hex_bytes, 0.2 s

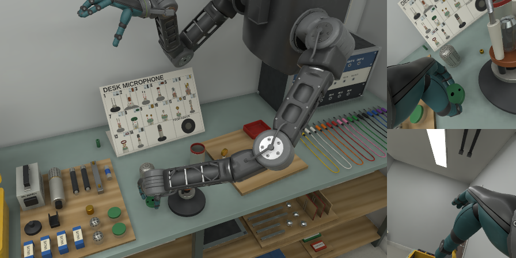R -251 380 926, -57 57 -59, -59 -79 -19, 96, tips 15 -12 123, 21 106 124, 4 106 125, -13 107 122. L -125 951 801, 0 100 0, 43 0 -91, 46, tips 15 -15 124, 21 -76 125, 4 -75 126, -13 -69 122. Base. Camera 1009, 1 62 78, 100 -2 0

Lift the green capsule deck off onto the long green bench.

8008008008008008000008008008008008008008008008008008008007F57F78F38067FC823AD3800800800800800800800800800800800800800800800
